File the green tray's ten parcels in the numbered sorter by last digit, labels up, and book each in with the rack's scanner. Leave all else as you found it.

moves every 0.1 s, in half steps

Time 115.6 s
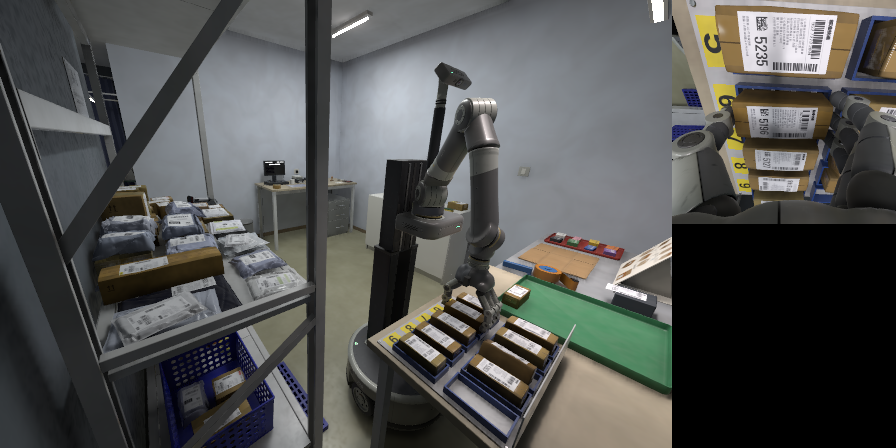C520 R615641427499600500560500420121t500425677i530568678m500569678r470569678e612482467

R500506500
hold
hold
R500500500t500509501i500495500m500495500r500495500
Rt500501500i500500501m500500501r500500501
R500500500t500499500i500502500m500502500r500502500
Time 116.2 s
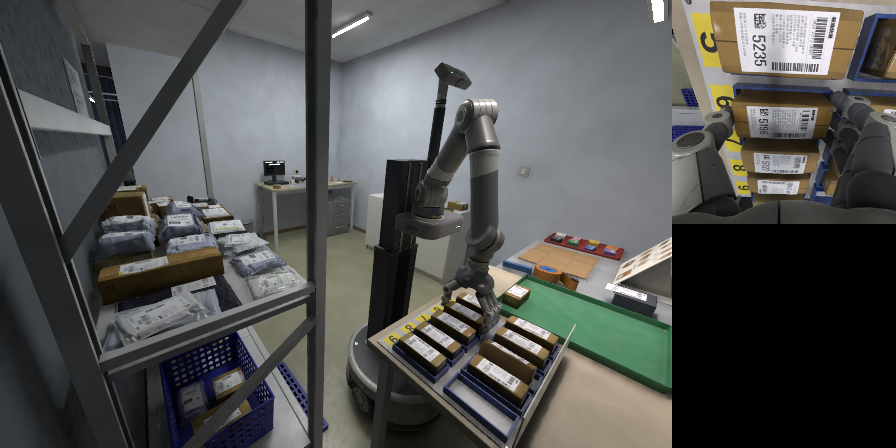C520 R615642427499600500560500420122t500424676i530568678m500569678r470569678e612482466

Rt500498500i500503500m500503500r500503500
Rt500496500i500503500m500503500r500503500
Rt500496500i500506500m500505500r500505500
Rt500498500
Rt500501500
hold
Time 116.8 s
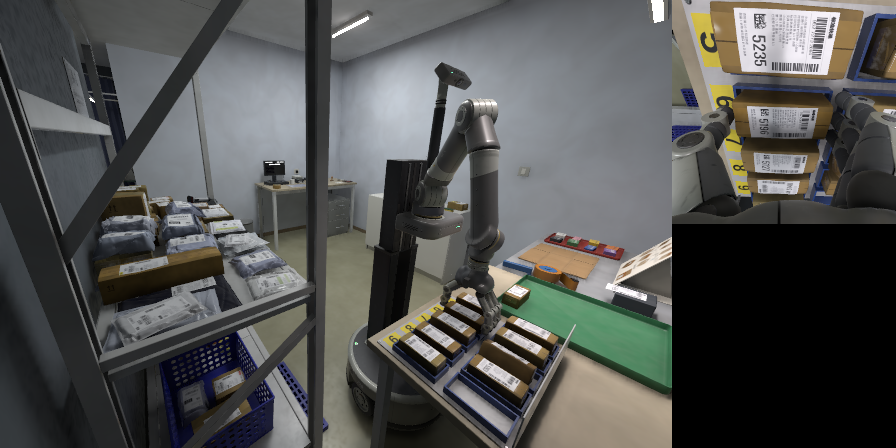C520 R615642427499600500560500420132t500420676i530576678m500576679r470576678e612482467

hold
R500490500
R500474500
R500464500
R500466500
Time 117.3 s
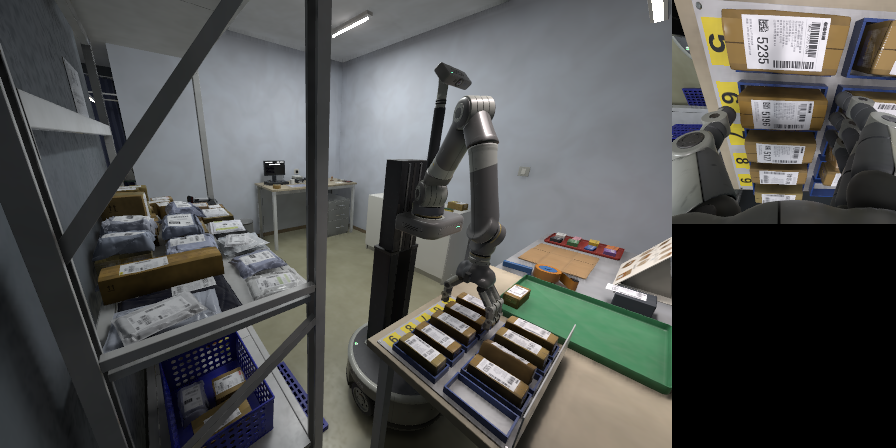C520 R615636427499600500560500420132t500421676i530576678m500576679r470576678e612479470

R500476500
hold
R500498500
hold
hold
R514492507t500510500i500492500m500493500r500492500
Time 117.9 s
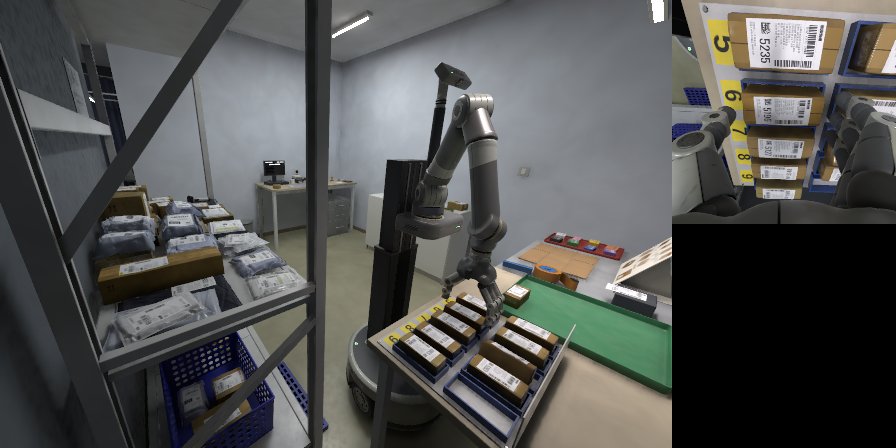C520 R615634427499600500560500420132t500421676i530576678m500576679r470576678e611477473

R534484518t500513500i500489500m500490500r500489500
R562484532i500489500m500490500r500489500
R585490544t500507500i500489500m500489500r500489500
R599496551t500504500i500489500m500489500r500489500
R606498552501500497500t500504500i500489500m500489500r500489500
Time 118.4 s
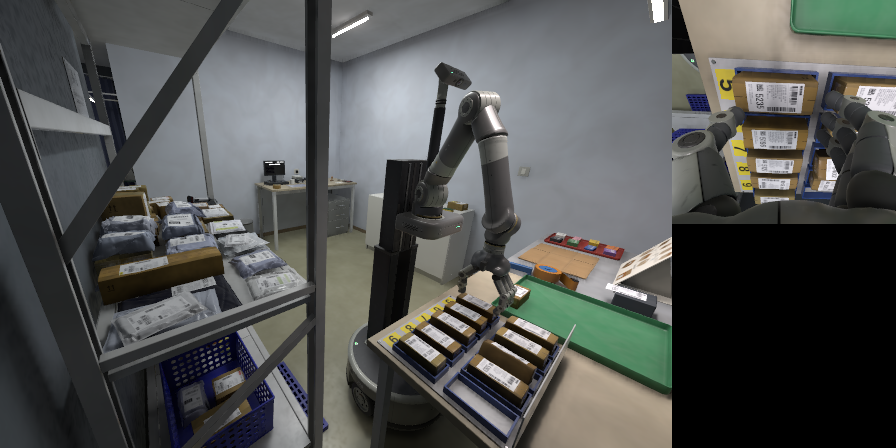C520 R631631435499600500560500420107t500433676i530562678m500563679r470562678e622474480

R607498556t500507500i500489500m500489500r500488500
R607500556t500509500i500489500m500489500r500490500
R607500556t500510500i500495500m500496500r500495500
R607500554t500510500i500496500m500495500r500496500
R605500555t500509500i500498500
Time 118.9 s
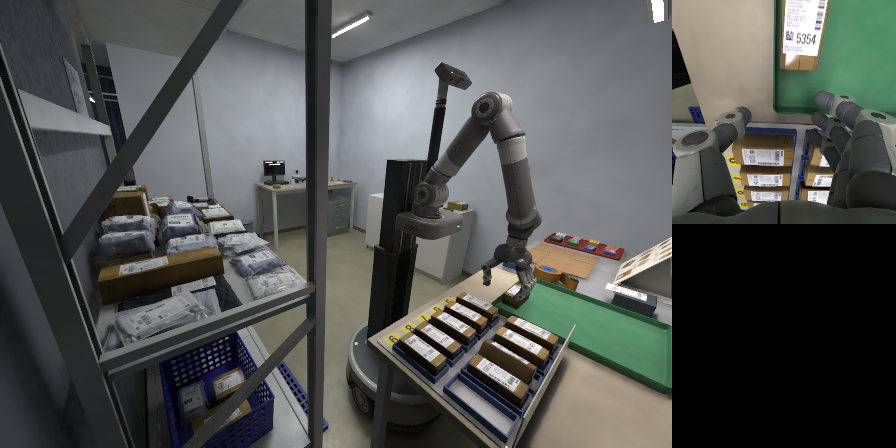C520 R664631452500600500560500420082t500444676i530548678m500549679r470548678e637473488

R602504554t500498500i500499500m500499500r500499500
R592506545t500504499i500495499m500495499r500496499
R575508537t500500499i500499500m500500499r500499500e538512507
R551512526t500508499i500497499m500497499r500497499e529512501
R529514516t500503500i500501500m500501500r500501500e521512497
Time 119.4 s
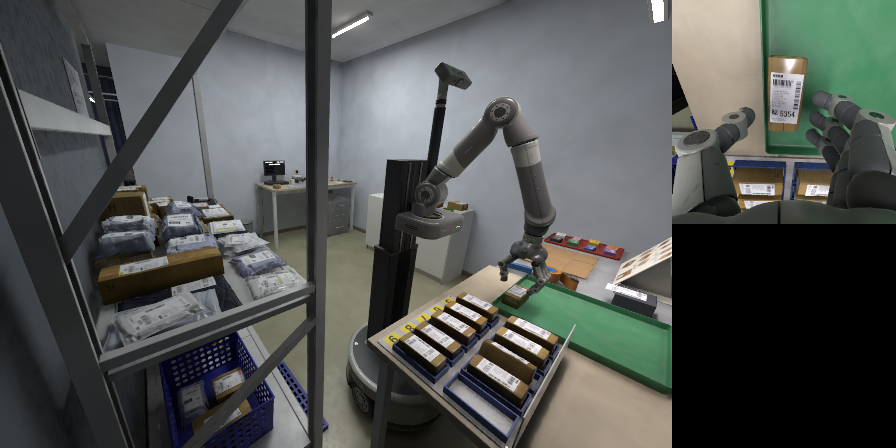C520 R687633463500600500560500420074t500448676i530545678m500546678r470545678e650476492

R514508507t500504500i500499500m500498500r500499500e509506496
Rt500501500i500502500m500501500r500502500e501502497
hold
R497500499
hold
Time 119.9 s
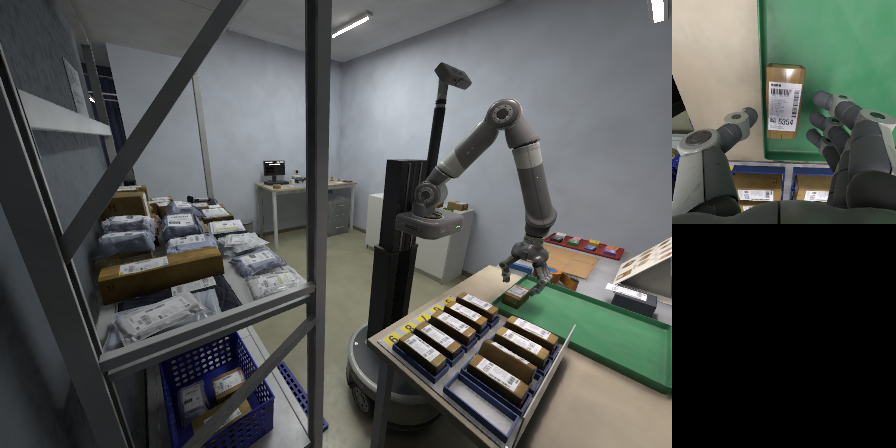C520 R688634464501600500560500420071t500451676i530546678m500546678r470546678e651477492

hold
R499514498
R497530499
R499538498
R500538500
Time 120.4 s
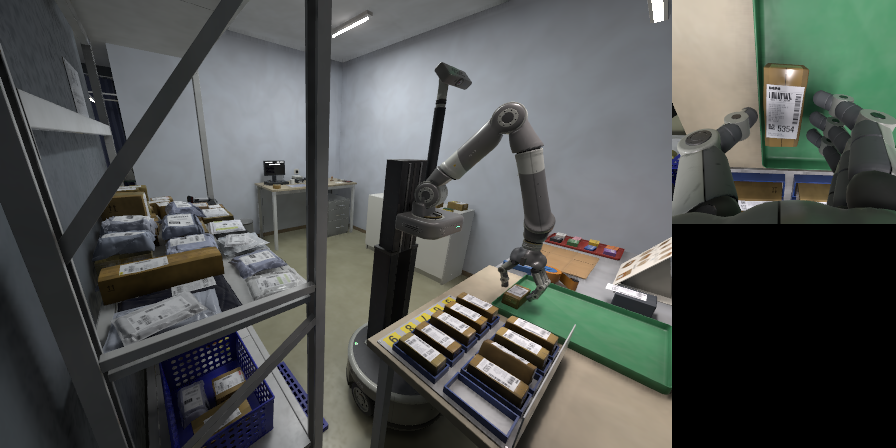C520 R688639464500600500560500420072t500451676i530546678m500546678r470546678e655481488

R500530500
R500520500
R500510500
hold
hold
Ri500492500m500492500r500492500
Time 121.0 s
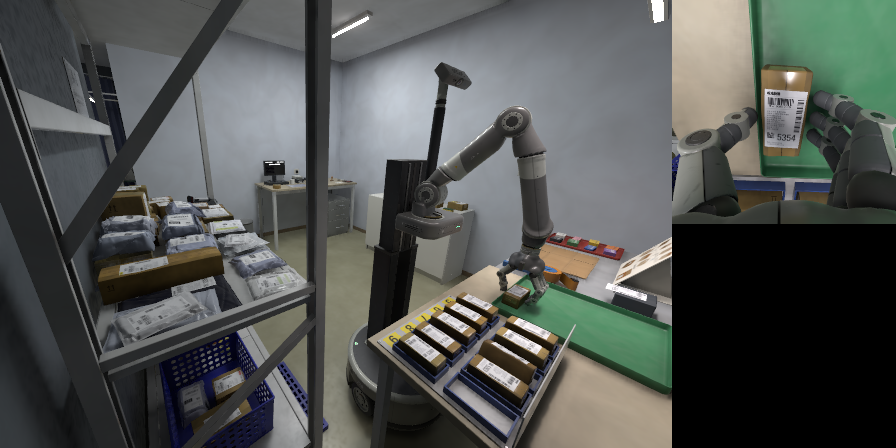C520 R688644464500600500560500420072t500451676i530546678m500546678r470546678e658484486

Ri500488500m500488500r500488500
Ri500488500m500488500r500488500
Rt500502500i500502500m500502500r500502500
Rt500506500i500504500m500504500r500504500
hold
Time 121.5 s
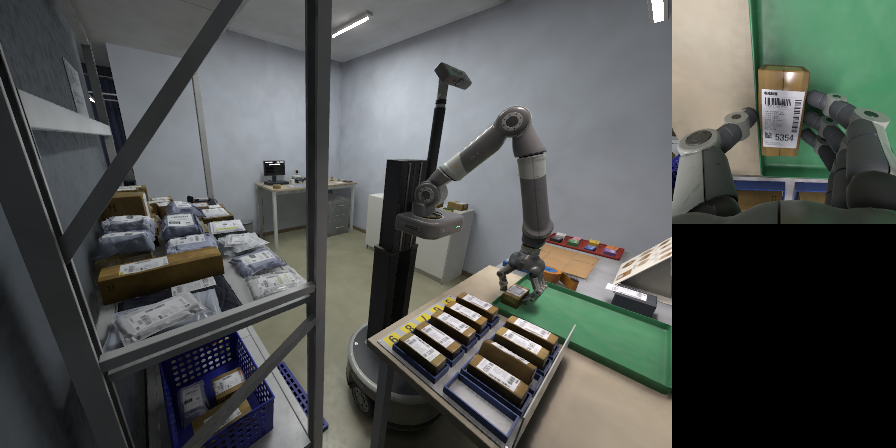C520 R688644464501600500560500420063t500451676i530538678m500538678r470538678e658484486

Rt500508500i500498500m500498500r500499500
hold
hold
Rt500506499i500498500m500498500r500497500
Ri500498500m500498500
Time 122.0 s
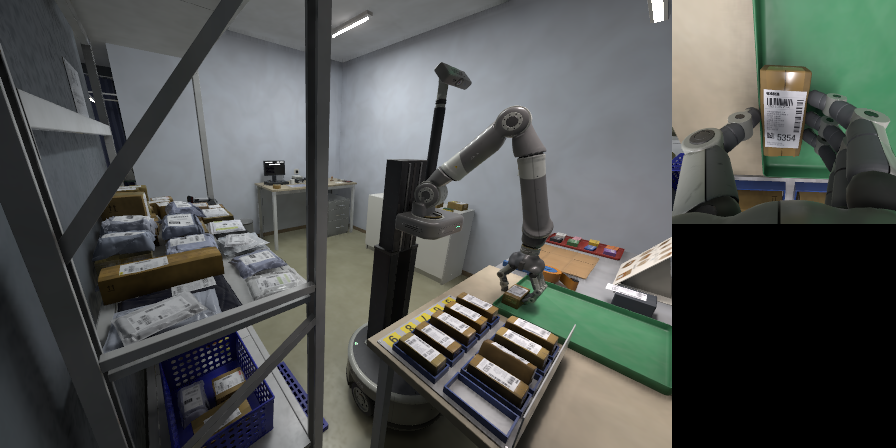C520 R688644464500600500560500420058t500456676i530538678m500538678r470538678e658484486

Ri500498500m500498500
Rt500505499i500498500m500498500r500498500
Rt500505500m500498500r500498500
R499490498
R498472496
R489448490500502500500t500506499i500497500m500497500r500497500
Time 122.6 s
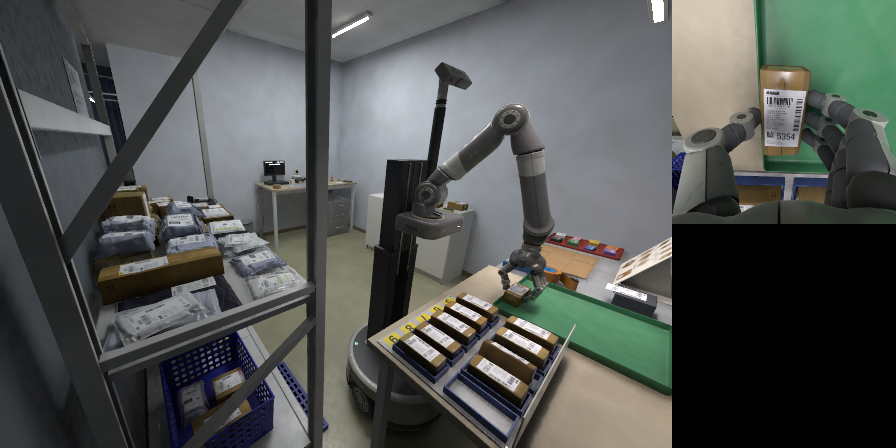C520 R688640463501600500560500420055t500458676i530537678m500537678r470537678e656482487

R474426474500504500500t500507499m500496500
R456424454501510502500i500495499m500495499r500496499
R438442433501520502500t500508499r500495499
R425464419500528500500t500509498i500495499m500494499
R418482413500532500500t500510498i500495499r500495499
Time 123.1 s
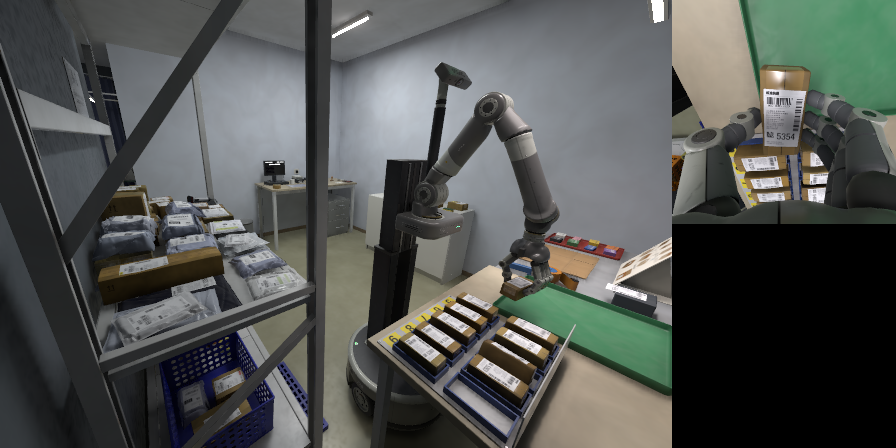C520 R674625449501600500547499412054t500459676i530536678m500536678r470536678e640473490

R418494412501536502500
R419498411501540502500t500512498i500494499m500494499r500494499
R419500411500542500500
R416500412498544501500t500513498i500493499m500493499r500493499
R417498414498546501500t500514497m500492498
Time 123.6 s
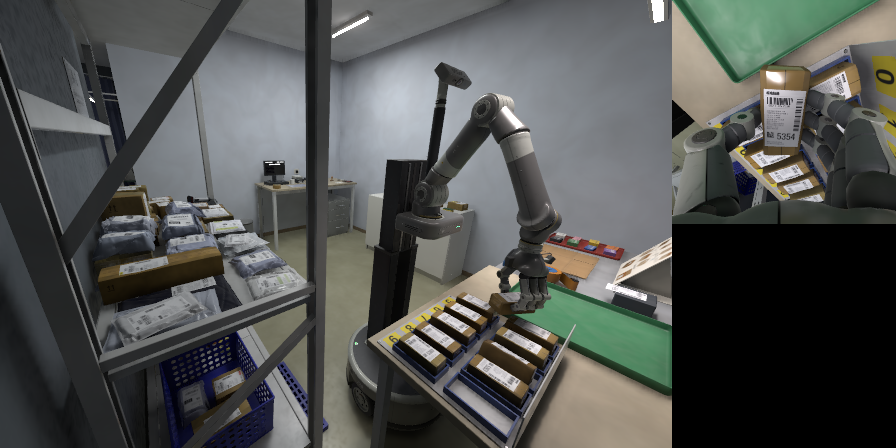C520 R649624422500600500506500400053t500459676i530536678m500536678r470536678e632476480

R418498413500546500500
R419500411500548500500t500515496i500492498m500491498r500492498
R419500411499548503500
R418498412499546503500
R418498412498544501500
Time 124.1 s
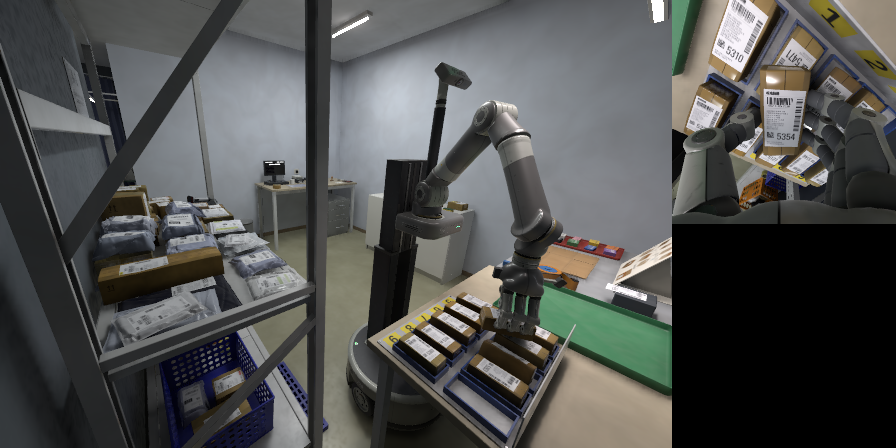C520 R626624397500600501461501408053t500459675i530535678m500536678r470536678e628484467

R418500412498544501500
R418500413498542501500
R420498413498540501500
R418500413498536501500
R418506413498532501500
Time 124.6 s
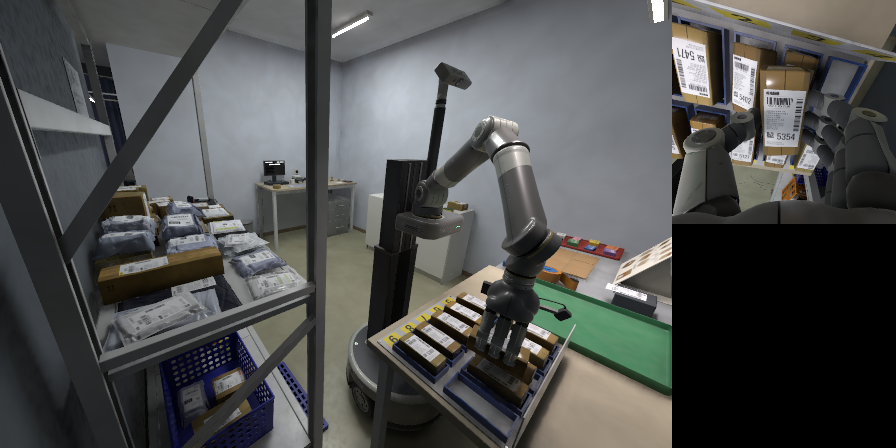C520 R603625372500600501429501430053t500459675i530535678m500535678r470536678e622497452

R421514415497528499500
R430526426497522499500
R446540441498512501500
R466544462
R486538482
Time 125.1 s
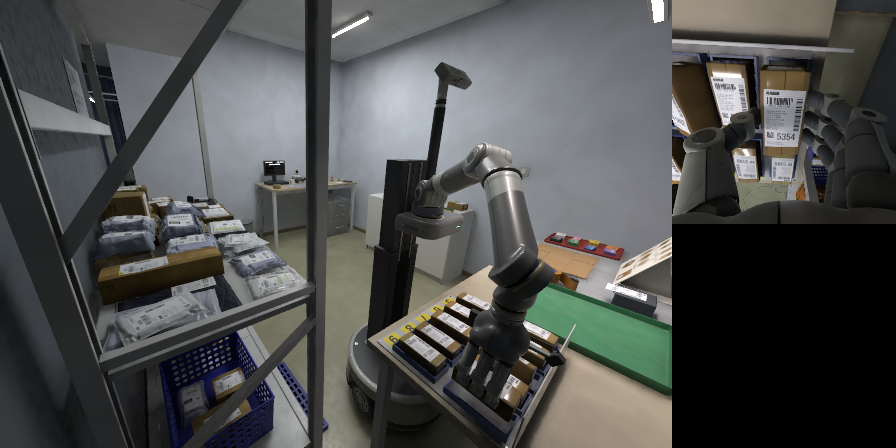C520 R588633356500600502420501440053t500459675i530535678m500536678r470536678e613517439

R496524495
hold
R500500500
R502498499498500501500
hold
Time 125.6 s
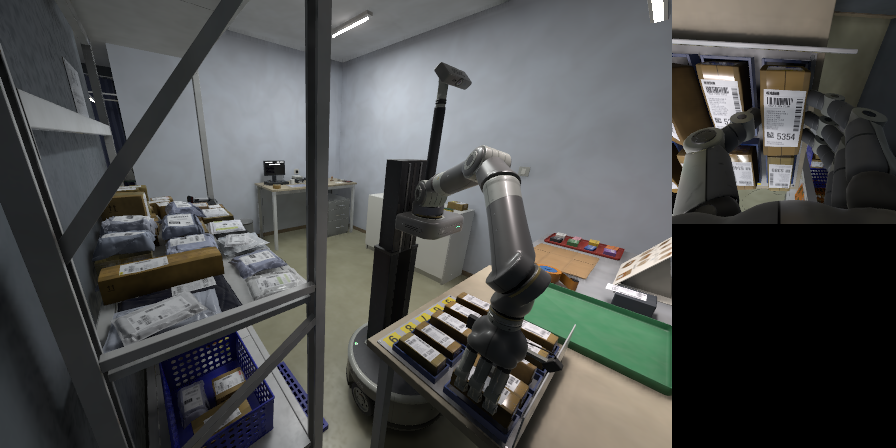C520 R588636356500600500420500440053t500459675i530535678m500536678r470536678e612519438

hold
hold
R498510501499502498500
R496520500
R497524499
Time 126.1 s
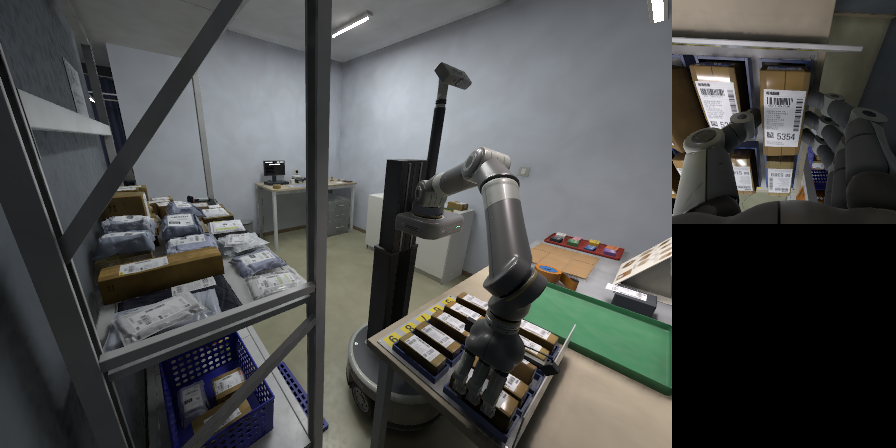C520 R587639356500600500419500441053t500459675i530535678m500536678r470536678e611521438

R502524499
R503520501
R500514500
hold
hold
R500504500t500512498i500494499m500494499r500494499
